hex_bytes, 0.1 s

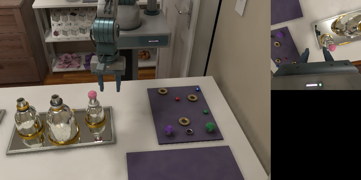R -89 577 716, 0 100 0, -100 0 4, 47. Base. Camera 769, 0 63 77, 100 0 0

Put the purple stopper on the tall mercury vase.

83E6EF821800800800918800800800
